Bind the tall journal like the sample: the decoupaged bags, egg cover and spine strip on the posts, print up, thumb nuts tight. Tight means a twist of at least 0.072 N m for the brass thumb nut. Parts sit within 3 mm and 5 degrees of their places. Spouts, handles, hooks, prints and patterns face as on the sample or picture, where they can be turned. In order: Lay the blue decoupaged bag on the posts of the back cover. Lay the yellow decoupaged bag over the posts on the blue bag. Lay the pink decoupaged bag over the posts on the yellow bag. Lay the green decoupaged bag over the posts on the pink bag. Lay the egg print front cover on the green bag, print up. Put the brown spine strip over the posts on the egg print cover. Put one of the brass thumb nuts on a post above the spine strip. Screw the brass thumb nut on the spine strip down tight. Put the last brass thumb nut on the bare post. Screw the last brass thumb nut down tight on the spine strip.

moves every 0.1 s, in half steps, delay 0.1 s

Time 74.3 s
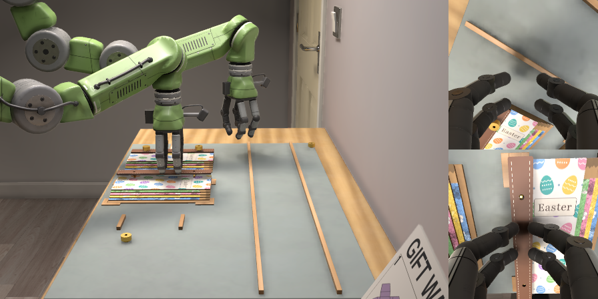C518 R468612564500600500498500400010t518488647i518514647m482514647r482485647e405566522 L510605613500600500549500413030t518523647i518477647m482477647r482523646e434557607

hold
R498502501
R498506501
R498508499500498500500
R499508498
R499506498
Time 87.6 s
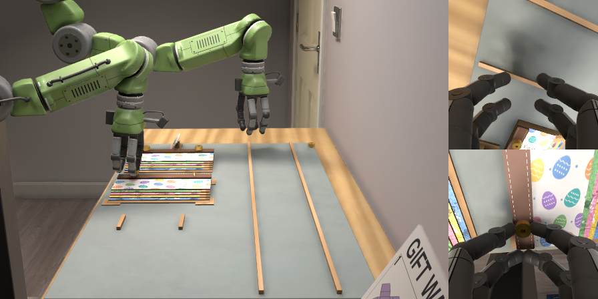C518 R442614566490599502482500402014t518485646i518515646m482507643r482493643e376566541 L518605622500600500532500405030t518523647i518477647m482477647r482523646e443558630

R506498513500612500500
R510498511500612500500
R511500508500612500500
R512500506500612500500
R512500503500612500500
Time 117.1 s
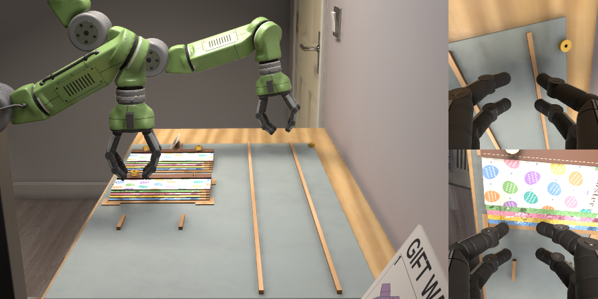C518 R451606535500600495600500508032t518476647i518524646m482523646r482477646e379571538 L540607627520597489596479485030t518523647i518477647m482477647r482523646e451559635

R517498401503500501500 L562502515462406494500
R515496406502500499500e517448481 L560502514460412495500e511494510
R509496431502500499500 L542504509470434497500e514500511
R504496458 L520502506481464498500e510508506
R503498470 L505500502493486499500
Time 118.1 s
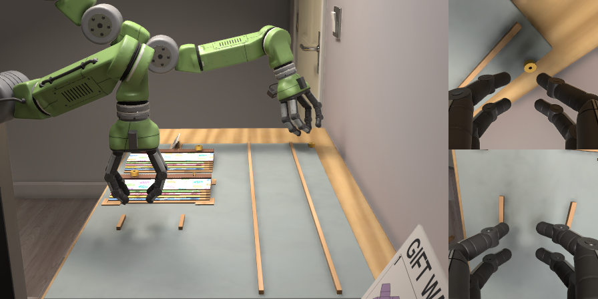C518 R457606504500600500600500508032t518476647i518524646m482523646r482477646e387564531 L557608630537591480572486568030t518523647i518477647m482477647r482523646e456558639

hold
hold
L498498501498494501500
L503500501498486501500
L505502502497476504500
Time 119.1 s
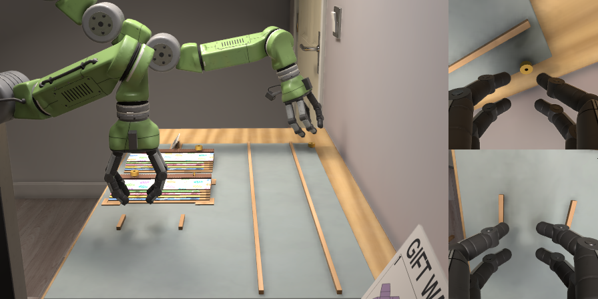C518 R457606504500600500600500508032t518476647i518524646m482523646r482477646e387564531 L559609631539592488547491588030t518523647i518477647m482477647r482523646e458556637

L509504505494456501500
L511502504494456501500
L509502505496458500500
L505502502496464500500
L505500502496474497500
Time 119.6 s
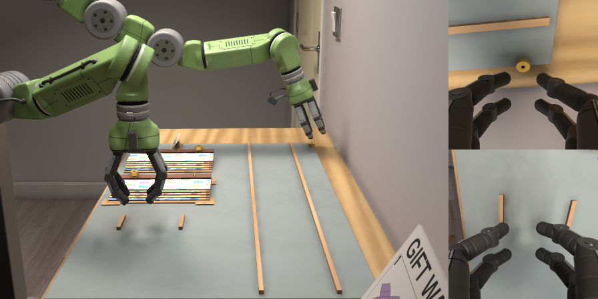C518 R457606504500600500600500508032t518476647i518524646m482523646r482477646e387564531 L563611633540592498509498600030t518523647i518477647m482477647r482523646e460553635

L503498501496482497500
hold
L498498501500496500500
hold
hold
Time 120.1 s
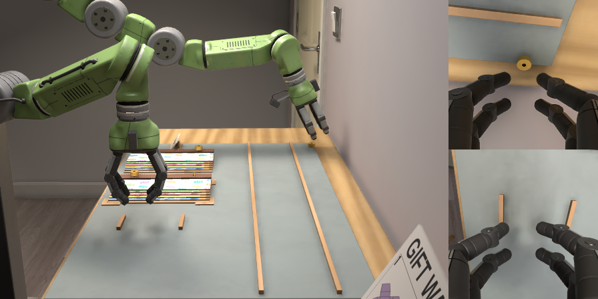C518 R457606504500600500600500508032t518476647i518524646m482523646r482477646e387564531 L564611633541591502495500600030t518523647i518477647m482477647r482523646e461552633

L496514502e503512501
L498528501
L498534501
L500524500
L494518501
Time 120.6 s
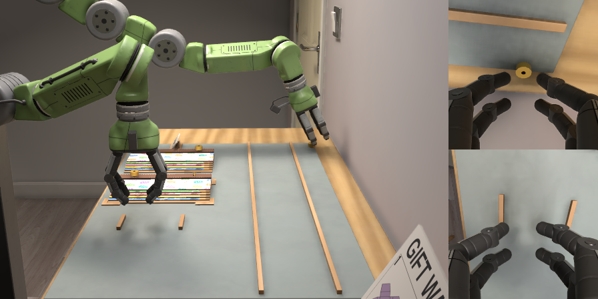C518 R457606504500600499600500508032t518476647i518524646m482523646r482477646e388564531 L565616633541591502494500600030t518523647i518477647m482477647r482523646e462553633

hold
hold
Li500499500
Lt500497500i500502500m500503500r500498500
Lt500495500i500504500m500505500r500495500
Li500510500
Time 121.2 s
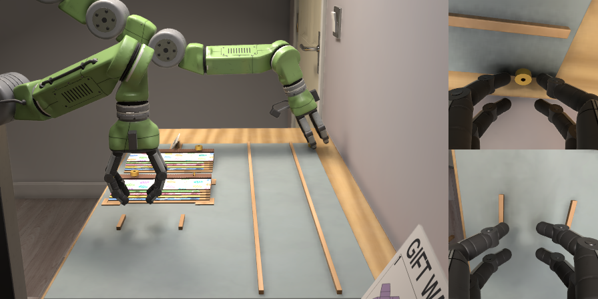C518 R457606504500600500600500508032t518476647i518523646m482523646r482477646e388564531 L564618633541591502494500600029t518522647i518477646m482478647r482522646e462553634

Lt500495500i500505500m500505500r500495500
L496502502t500495500i500506500m500505500r500495500
Li500506500m500505500r500495500
Lt500497499i500506499m500504499r500496499
Lt500494498i500512496m500508497r500492497
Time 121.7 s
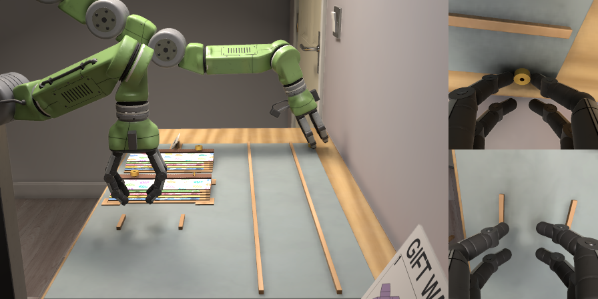C518 R457606504500600500600500508032t518476647i518523646m482523646r482477646e388564531 L564618633541591502494500600018t518515647i518481647m482485647r482515646e462553633

Lt500491496i500517494m500512495r500489495
Li500516494
Lt500491497i500516495r500493498
Lt500492497
hold
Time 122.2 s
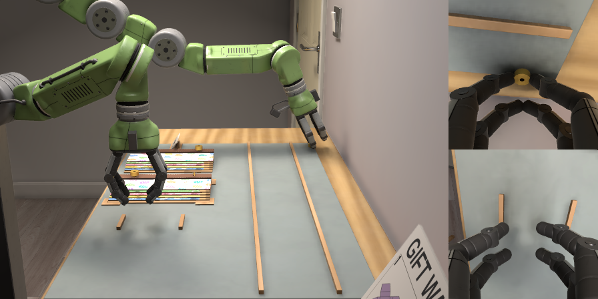C518 R457606504500600500600500508032t518476647i518523646m482523646r482477646e388564531 L564618633541591502494500600015t518513646i518483647m482494643r482507643e462553633

Li500516494
hold
L496498502i500515495r500497499
L496484500m500503499
L494466496t500493497i500514495
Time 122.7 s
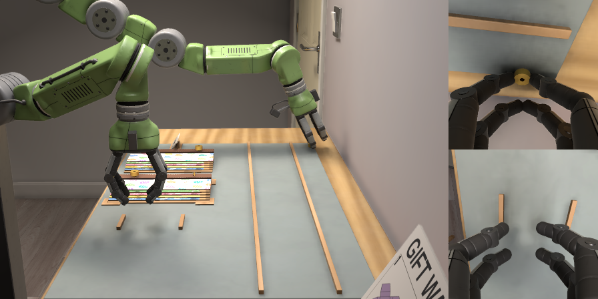C518 R457606504500600500600500508032t518476647i518523646m482523646r482477646e388564531 L564618633541591502494500600014t518513646i518483647m482494643r482506644e462553633

L485444487500502500500t500495499i500510497m500500501r500501500
L470436474501506502500t500498499i500507498m500497501r500504501
L450452455501512502500t500496499m500498501r500503501
L431478438501518502500m500499500r500501500
L422496429499522503500t500493497i500509497m500502499r500498499
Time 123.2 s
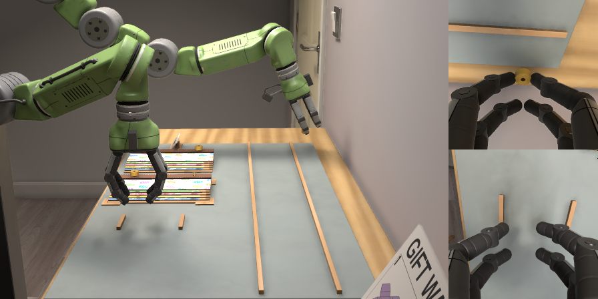C518 R457606504500600500600500508032t518476647i518523646m482523646r482477646e388564531 L557606626540592500500500600016t518515647i518483647m482491645r482509645e456559631

L421500427499522503500t500492497i500511496m500503498r500497498
L422500429501522502500m500504499r500496499
L420500430501522502500t500492497i500514495m500504498r500496498
L419500428499522503500t500491496m500505498r500495498
L421502427499522503500t500492497
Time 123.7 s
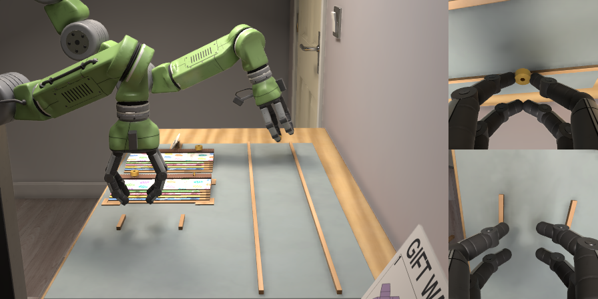C518 R457606504500600500600500508032t518476647i518524646m482523646r482477646e388564531 L536606607539592493520499598015t518514646i518484647m482494644r482507643e441573626

L421500427499524503500i500513495m500503499r500497499
L421500427499524503500
L421500427500522500500
L422500429500522500500
L420502430498522501500
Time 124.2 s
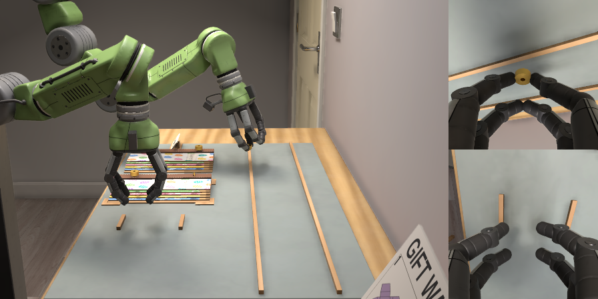C518 R457606504500600500600500508032t518476647i518523646m482523646r482477646e388564531 L515606588536592485539499592015t518514646i518484647m482494644r482507643e428580621

L420500430498522501500
L423500430497522499500t500493497i500512495m500502499r500498499
L425500431497522499500
L427506435499520498500i500511496
L435510442499516498500m500501499
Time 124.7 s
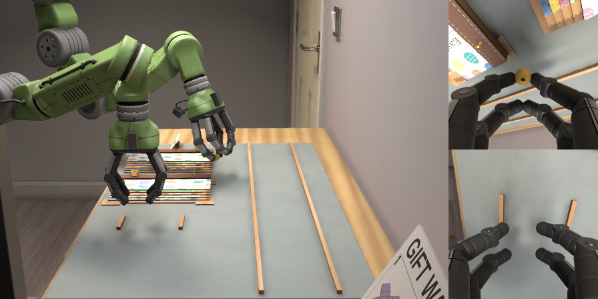C518 R457606504500600500600500508032t518476647i518523646m482523646r482477646e388564531 L495606569533591477556500583015t518515646i518484647m482494644r482507643e416584619

L453514458r500499500
L468516475498504501500t500495498i500506498m500498501r500502501
L483510488
hold
R498498501 Li500507498
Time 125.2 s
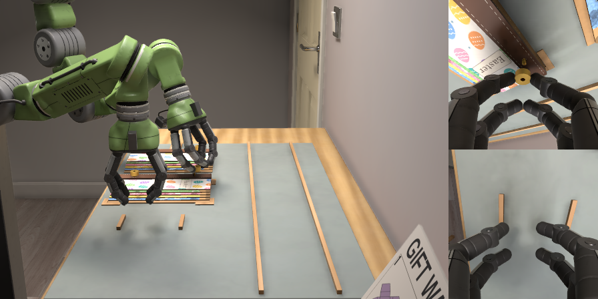C518 R457606504500600500600500508032t518476647i518523646m482523646r482477646e388564531 L486610560533591475561500579015t518514646i518483647m482492644r482508644e410586618

hold
hold
hold
L494500507
L490502511
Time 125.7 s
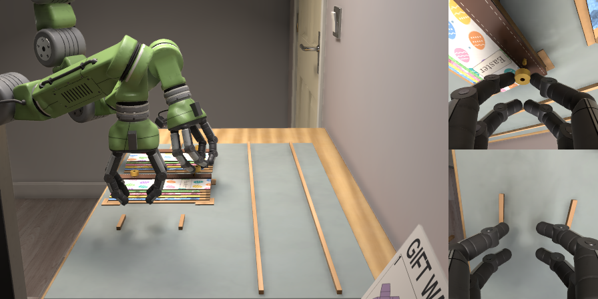C518 R457606504500600500600500508032t518476647i518523646m482523646r482477646e388564531 L486610560533591475561500579015t518514646i518483647m482492644r482509644e410586618

L489504510
L494506505
L497508504
L499508503
L498506501
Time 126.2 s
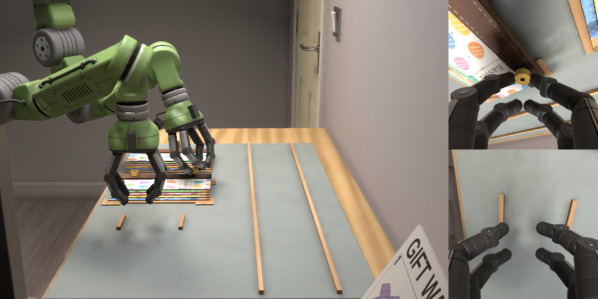C518 R457606504500600500600500508032t518476647i518524646m482523646r482477646e388564531 L484611562533591475561500579015t518514646i518483647m482492644r482509644e408587620

L498506501
L498504501
hold
Li500509497m500501500r500499500
Lt500494498i500510496m500502499r500498499
Lt500495498i500508497
L498500501501498502500t500498500i500503500m500500499r500500499
L496500502501496502500t500501500i500499500m500498500r500502500
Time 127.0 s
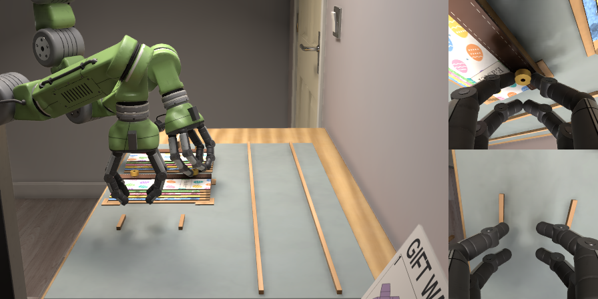C518 R457606504500600500600500508032t518476647i518523646m482523646r482477646e388564531 L484613562532591475561500579015t519515646i518484646m482493644r482508644e408587620

L496500500500494500500t500501500i500498500m500497501r500503501
L498500501501490502500t500502500i500497500m500497501r500503501
L501498502503472505500t500502500i500497500m500496501r500504501
L502496504505448511500t500505500i500495500m500492501r500508501
L503496507507418519500i500497500m500491502r500509502
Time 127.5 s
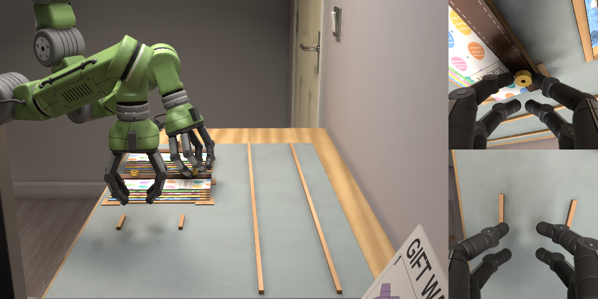C518 R457606504500600500600500508032t518476647i518524646m482523646r482477646e388564531 L484613562532592478555500583020t518517647i518481647m482490644r482510644e409587619

L504496509505398524500m500492502r500508502
L505498511501388526500m500494501r500505501
L502500514497388526500
L497500517492388521500r500502500
L493500517491388513500
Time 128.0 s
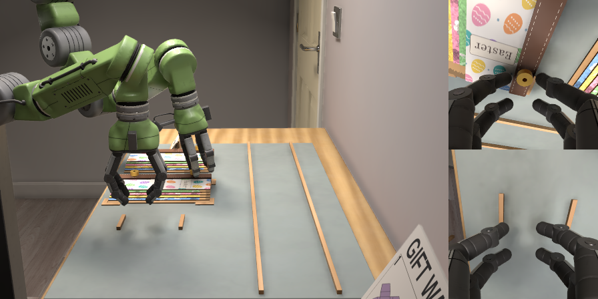C518 R457606504500600500600500508032t518476647i518524646m482523646r482477646e388564531 L485613565517598506465500594028t518522647i518478647m482479646r482520646e420579608

L488500512494388507500
L485502510496392502500
L487502506498408501500
L489504505500430500500
L493502503500462500500
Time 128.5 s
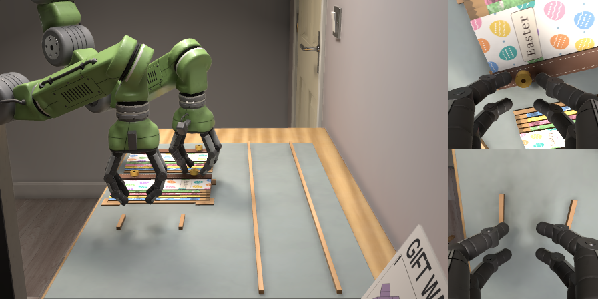C518 R457606504500600500600500508032t518476647i518523646m482523646r482477646e388564531 L482614568503600510405500530028t518522647i518478647m482479646r482522646e424576607

hold
L499498503500498500500
hold
L498498501
Lt500497500i500503500m500502500r500498500
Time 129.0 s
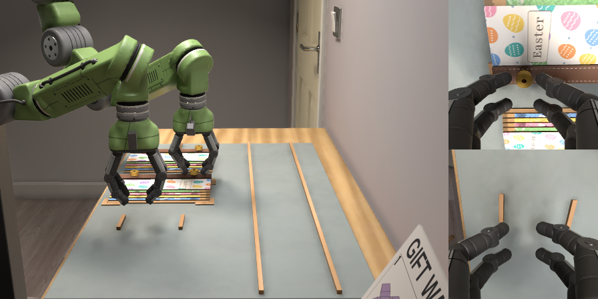C518 R457606504500600500600500508032t518476647i518523646m482523646r482477646e388564531 L481614568500599510400500506028t518522647i518478647m482479646r482522646e424575607

L498498501500502500500t500495500i500506500m500505500r500495500
L499498503500504500500t500495500
L499498503499506498500t500495500i500506500m500505500r500495500
L499498503499510498500t500496500m500505500r500495500
L501500502500528500500t500497499i500505498m500504499r500497499
L505500502500552500500t500494497i500510496m500507497r500493497
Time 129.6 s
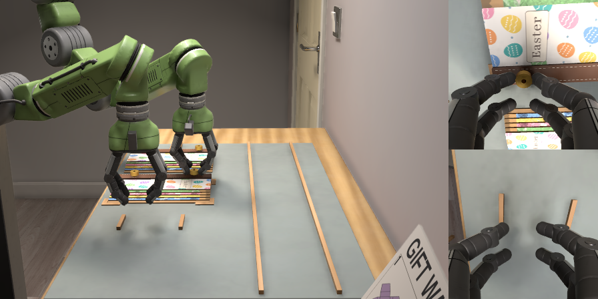C518 R457606504500600500600500508032t518476647i518523646m482523646r482477646e388564531 L482614568501600510400500509018t518517647i518483647m482484646r482516646e423576608

L508500498500580500500t500494497m500506497r500494497
L511498495500602500500t500492497i500512495m500507497r500493497
L510498493500610500500t500491497i500513495m500506498r500494498
L509498491500612500500t500490497i500514495m500505499r500495499
L506498488500612500500i500515495m500504499r500495499
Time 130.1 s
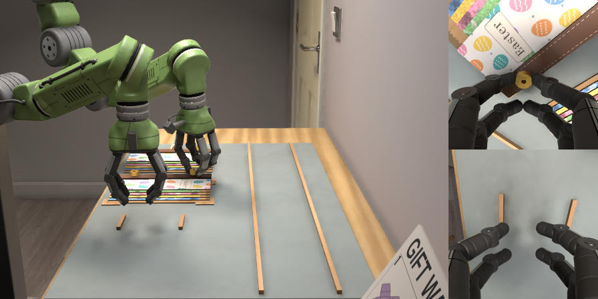C518 R457606504500600500600500508032t518476647i518523646m482523646r482477646e388564531 L484614567507600507435500576015t519515646i518485646m482493643r482507643e422576608

L503498488500612500500
L500498487500612500500m500504498
L498498486500612500500i500514494m500503498r500497498
L494498487498614501500t499491496i500513495m500502499r500498499
L490498489498612501500t499491497i500512496r500499500
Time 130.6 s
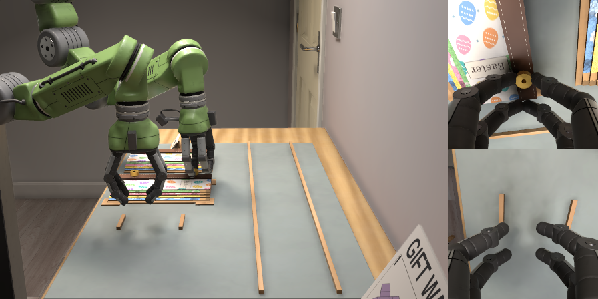C518 R457606504500600500600500508032t518476647i518523646m482523646r482477646e388564531 L485614563509600498531499595015t519516647i518485647m482494643r482506643e421575610

L489498490499612498500r500499500
L488498493499612498500t500491496i500513495r500498499
L484498494500612500500
L483498497500612500500t500492497i500512496m500501500r500499500
L483498501500614500500i500512495m500502499r500498499
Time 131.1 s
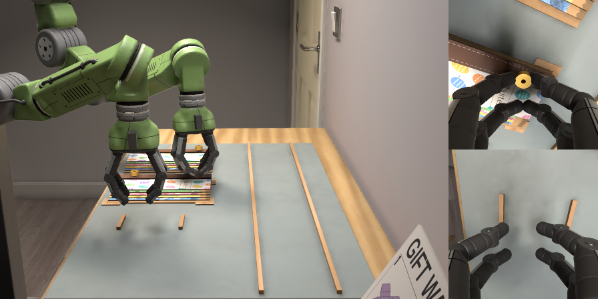C518 R457606504500600500600500508032t518476647i518523646m482523646r482477646e388564531 L482614560502600491598500522015t519515647i518485647m482493643r482507644e421572611

L483498506500614500500t500490496i500514494m500504498r500497498
L484498508500612500500r500496498
L485498510500612500500
L488498512500612500500
L491496513500612500500
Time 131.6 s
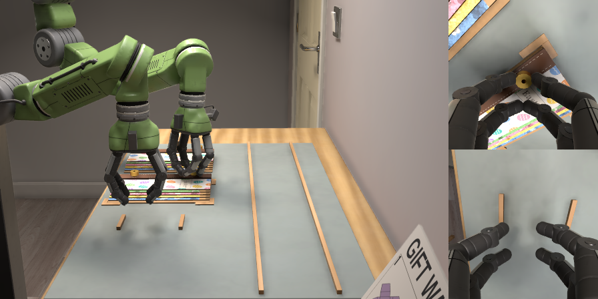C518 R457606504500600500600500508032t518476647i518523646m482523646r482477646e388564531 L478614561493600493568500427015t519516647i518485647m482494643r482507643e422567611

L494496516500614500500i500514494
L497498517500614500500
L499498516500612500500
L502498514500608500500
L504498514500592500500
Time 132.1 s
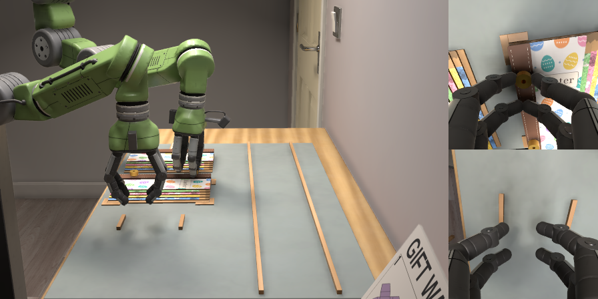C518 R457606504500600500600500508032t518476647i518523646m482523646r482477646e388564531 L477614565490599503472500404014t519515647i518485647m482494643r482507643e422560610

L502498510500570500500
L501498506500538500500
L499498503500514500500t499491497i501512496m500502500r500498500
Lt499494498i501508497m500498501r500502501
Lt500495498i501507497m500497501r500503501
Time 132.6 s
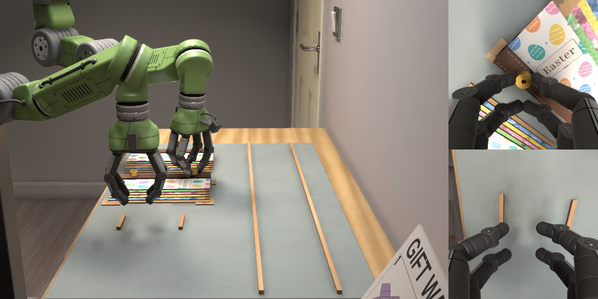C518 R457606504500600500600500508032t518476647i518523646m482523646r482477646e388564531 L478614567493599507427500431014t519515647i518485647m482493643r482507643e421556610

Lt500496499i501506499m500498501
L498498501500498500500t500499500i500502500m500501500r500499500
L498498501500492500500t500501500i500501500
L496496500499472498500i500499499m500500499r500500499
L494494496499448498500t500502499i500499499m500498499
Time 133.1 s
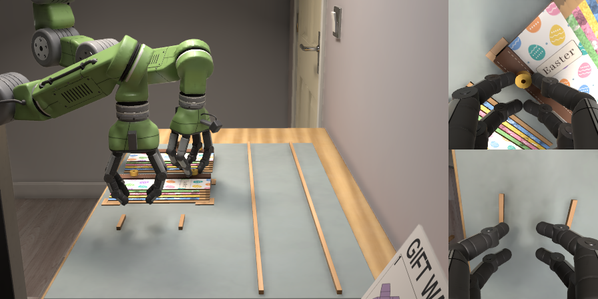C518 R457606504500600500600500508032t518476647i518524646m482523646r482477646e388564531 L478614567492599507431500428018t518517647i518483648m482492644r482508644e422557610

L494494492500420500500t500502500i500498500m500497500r500503500
L494494487500398500500t500505500i500495500m500492501r500508501
L496498486500388500500m500490502r500510502
L498498487500388500500m500490502r500510502
L503498488500386500500m500493502r500507502
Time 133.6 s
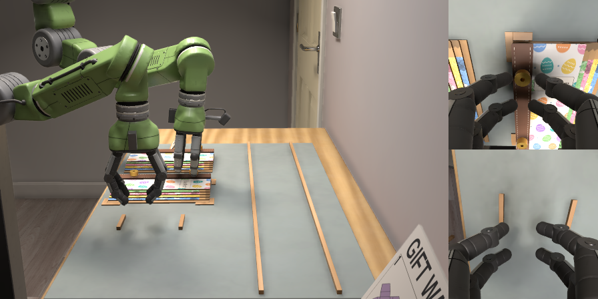C518 R457606504500600500600500508032t518476647i518524646m482523646r482477646e388564531 L477613564490599500507500400027t519522647i518479647m482484645r482516645e422561610

L506498488500386500500
L506500490499386498500m500498501
L509498491499388498500
L510500493500388500500m500499500r500501500
L514498496500386500500
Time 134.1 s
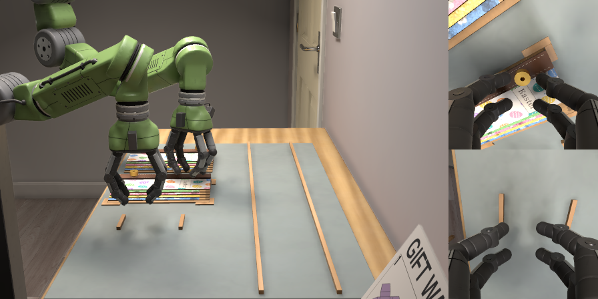C518 R457606504500600500600500508032t518476647i518523646m482523646r482477646e388564531 L479613560496600491589500455029t519522647i518478647m482479647r482521646e422569611

L513498500500386500500
L512498503500386500500
L514498507500386500500
L511500510500388500500
L510500511499388498500
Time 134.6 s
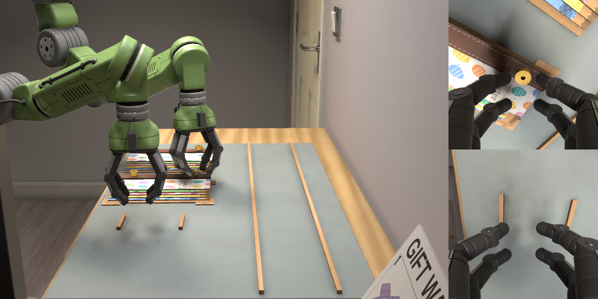C518 R457606504500600500600500508032t518476647i518523646m482523646r482477646e388564531 L484613561505600492584500555029t519522647i518478647m482478646r482522646e422574610

L507498514499388498500
L505498515500386500500
L503498516500386500500
L499498516500388500500
L494498516500388500500
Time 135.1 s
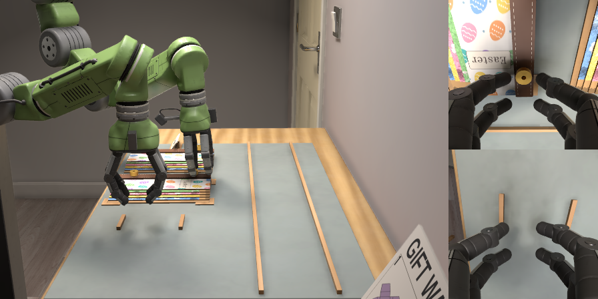C518 R457606504500600500600500508032t518476647i518524646m482523646r482477646e388564531 L485613564510599501495500600029t519522647i518478647m482478646r482522646e422576609

L492500515500386500500
L489498514500386500500
L487500510500388500500
L486502509500392500500
L487502506500408500500
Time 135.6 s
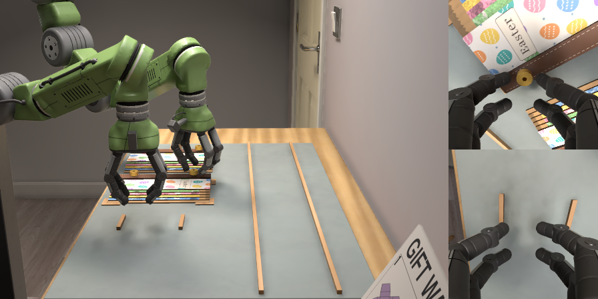C518 R457606504500600500600500508032t518476647i518523646m482523646r482477646e388564531 L483613568504599509412500547029t519522647i518478647m482478646r482522646e423577608

L489502505500430500500
L493502503500462500500
hold
hold
L496498502t500497499i500504499m500502500r500498500
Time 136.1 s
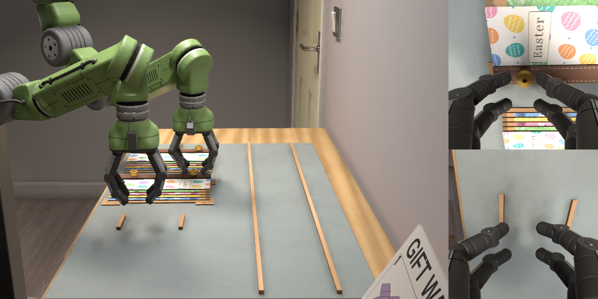C518 R457606504500600500600500508032t518476647i518524646m482523646r482477646e388564531 L481614568500599510400500506029t519522647i518478647m482478646r482522646e424575607

L496498502500504500500t500494499i500506499m500504500r500495500
L497498504500506500500t500495500i500506500m500504500
Re502502499 L499498503500510500500t500496500i500505500m500504500r500495500e497492504
L503498501500528500500t500496500i500504500m500504500r500495500
L504500500500552500500i500501500m500504500
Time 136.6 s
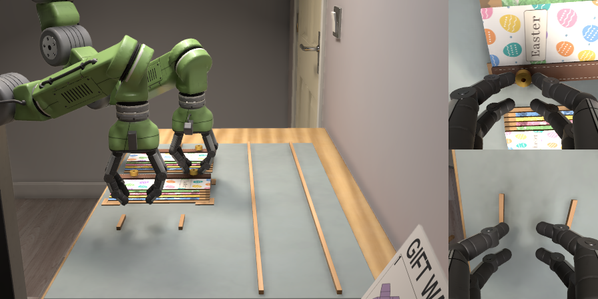C518 R457606504500600500600500508032t518476647i518523646m482523646r482477646e388565531 L481613568501599510401500512018t519517646i518483647m482482646r482517646e423575608

L508500498500582500500i500505498m500503499r500497499
L511498495498602501500t500495498i500510496m500507497r500493497
L511500490498610501500t500492496i500515494m500511495r500490495
L508500489499612498500i500514495m500509496
L506498488499612498500t500490496i500514495m500507497r500493497
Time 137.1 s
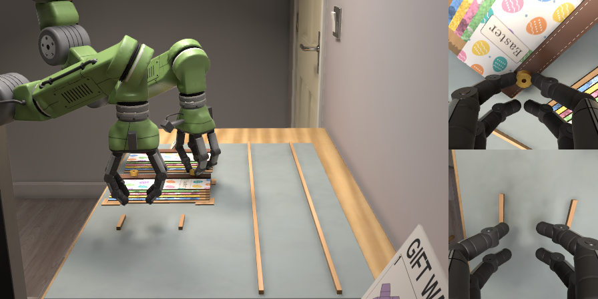C518 R457606504500600500600500508032t518476647i518524646m482523646r482477646e388565531 L484614567507600506443500582014t519516646i518485646m482492643r482507643e422574609

L502498486500612500500m500504499r500496499
L498498486500612500500
L496498486500612500500
L492500488500612500500
L490500489500614500500
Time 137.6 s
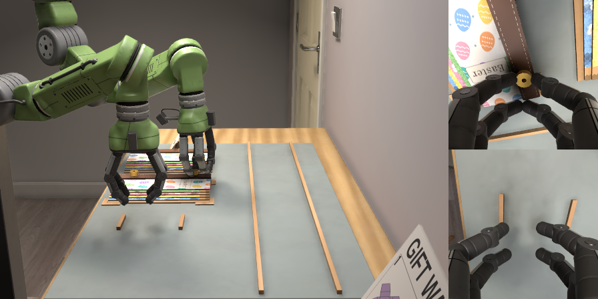C518 R457606504500600500600500508032t518476647i518523646m482523646r482477646e388565531 L485614563509600497531500595014t519515646i518485646m482493643r482506643e421573610

L487498491498612501500
L486498493498612501500
L485500496500612500500
L484500499500612500500
L483500501500612500500
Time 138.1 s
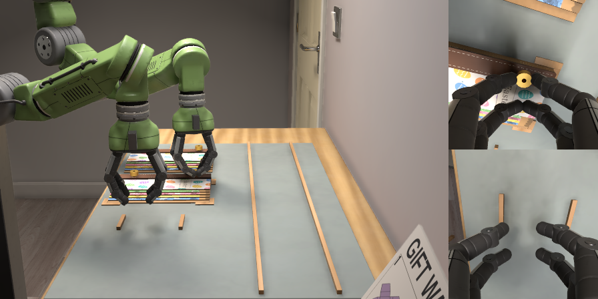C518 R457606504500600500600500508032t518476647i518523646m482523646r482477646e388565531 L481614560501600491599500511014t519515646i518485646m482493643r482506643e421571611

L483500506500614500500
L484500508498614501500
L485500511498612501500
L488500512500612500500
L489500514500612500500
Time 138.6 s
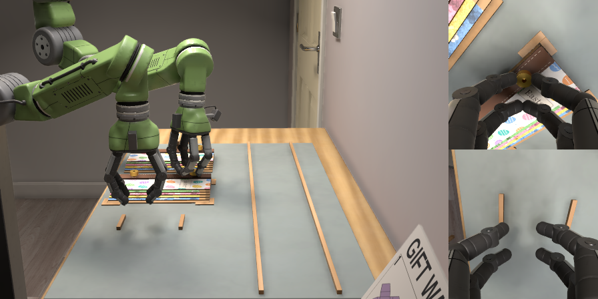C518 R457606504500600500600500508032t518476647i518524646m482523646r482477646e388565531 L478614561492599493568500427014t519515646i518486646m482493643r482506643e421565611

L493500517500612500500
L497500517500614500500
L499500516500614500500
L501500515500610500500
L503500512500592500500
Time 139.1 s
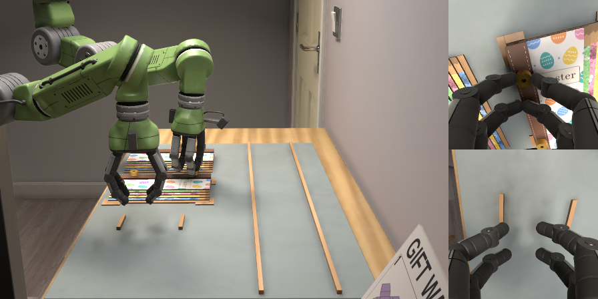C518 R457606504500600500600500508032t518476647i518523646m482523646r482477646e388565531 L477614566491600504463500407014t519515646i518485646m482493643r482506643e421558610

L504500509500570500500
L501500506500538500500
L499500503500514500500
hold
hold
